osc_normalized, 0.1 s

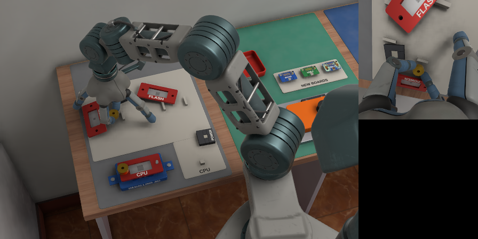R 591 -72 879, 0 0 -100, -38 92 0, 22, tips 0 -20 157, 106 0 152, 0 21 157, -104 0 153. Camera -20 461 1941, 35 -47 -81, -82 -58 -1

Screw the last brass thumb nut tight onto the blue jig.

[-0.029, 0.009, 0.073, 0.005, -0.031, 0.041, 0.91, 0.000, 0.000, 0.000, -0.030, 0.000, 0.008, 0.000, 0.000, 0.000, 0.020, 0.000, 0.011]
